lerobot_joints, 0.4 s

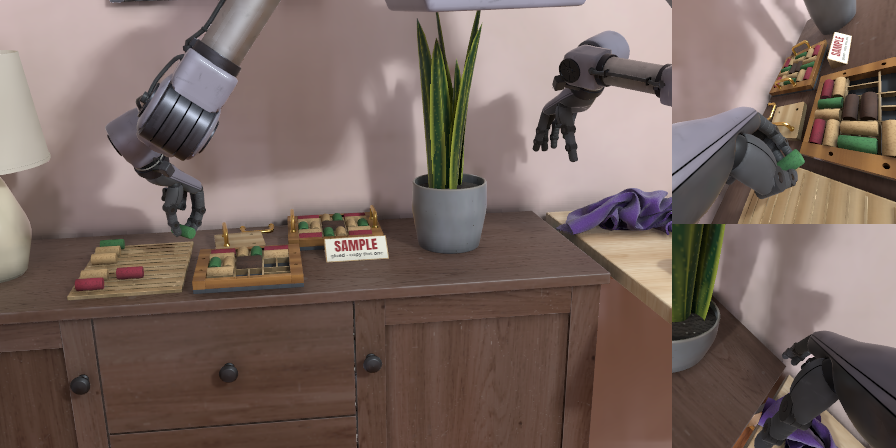R joints -37 28 137 9 -61 23, 301 -328 185, 0 1 -100, 100 0 0, 96, tips 15 -12 123, 26 105 124, 5 106 125, -16 106 122, -40 102 103. L joints -6 37 94 64 -63 -61, 412 412 78, 6 7 -100, -59 81 2, 17, tips 15 -30 124, 22 -63 125, 5 -62 125, -12 -43 56, -28 -40 51. Torso joints 599. Base. Camera -1003 505 499, 92 -26 -29, -28 -96 -3
{"right_j1.pos": -37.0, "right_j2.pos": 28.3, "right_j3.pos": 137.0, "right_j4.pos": 9.2, "right_j5.pos": -61.0, "right_j6.pos": 23.3, "right_grip.pos": 100, "right_thumb_x.pos": 15.0, "right_thumb_y.pos": -12.0, "right_thumb_z.pos": 123.1, "right_index_x.pos": 25.9, "right_index_y.pos": 105.4, "right_index_z.pos": 124.4, "right_middle_x.pos": 5.0, "right_middle_y.pos": 106.3, "right_middle_z.pos": 125.3, "right_ring_x.pos": -16.1, "right_ring_y.pos": 106.2, "right_ring_z.pos": 121.7, "right_little_x.pos": -39.7, "right_little_y.pos": 102.0, "right_little_z.pos": 103.2, "left_j1.pos": -5.6, "left_j2.pos": 36.8, "left_j3.pos": 93.5, "left_j4.pos": 64.4, "left_j5.pos": -63.0, "left_j6.pos": -60.9, "left_grip.pos": 18, "left_thumb_x.pos": 15.3, "left_thumb_y.pos": -30.4, "left_thumb_z.pos": 123.8, "left_index_x.pos": 21.9, "left_index_y.pos": -62.9, "left_index_z.pos": 124.9, "left_middle_x.pos": 5.0, "left_middle_y.pos": -62.3, "left_middle_z.pos": 125.1, "left_ring_x.pos": -11.7, "left_ring_y.pos": -42.6, "left_ring_z.pos": 55.9, "left_little_x.pos": -27.7, "left_little_y.pos": -40.0, "left_little_z.pos": 51.3, "t1.pos": 599.1, "forward.pos": 0.0, "left.pos": 0.0, "turn_left.pos": 0.0}

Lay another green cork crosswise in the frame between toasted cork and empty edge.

{"right_j1.pos": -37.0, "right_j2.pos": 28.1, "right_j3.pos": 137.0, "right_j4.pos": 9.2, "right_j5.pos": -61.1, "right_j6.pos": 23.2, "right_grip.pos": 100, "right_thumb_x.pos": 15.0, "right_thumb_y.pos": -12.0, "right_thumb_z.pos": 123.1, "right_index_x.pos": 25.9, "right_index_y.pos": 105.4, "right_index_z.pos": 124.4, "right_middle_x.pos": 5.0, "right_middle_y.pos": 106.3, "right_middle_z.pos": 125.3, "right_ring_x.pos": -16.1, "right_ring_y.pos": 106.2, "right_ring_z.pos": 121.8, "right_little_x.pos": -39.7, "right_little_y.pos": 102.0, "right_little_z.pos": 103.2, "left_j1.pos": -12.9, "left_j2.pos": 38.0, "left_j3.pos": 101.9, "left_j4.pos": 67.5, "left_j5.pos": -68.3, "left_j6.pos": -73.0, "left_grip.pos": 3, "left_thumb_x.pos": 16.0, "left_thumb_y.pos": -40.8, "left_thumb_z.pos": 121.6, "left_index_x.pos": 21.9, "left_index_y.pos": -57.5, "left_index_z.pos": 123.3, "left_middle_x.pos": 5.0, "left_middle_y.pos": -56.9, "left_middle_z.pos": 123.1, "left_ring_x.pos": -11.6, "left_ring_y.pos": -42.7, "left_ring_z.pos": 55.8, "left_little_x.pos": -27.5, "left_little_y.pos": -40.0, "left_little_z.pos": 51.2, "t1.pos": 599.1, "forward.pos": -0.1, "left.pos": 0.2, "turn_left.pos": 0.0}
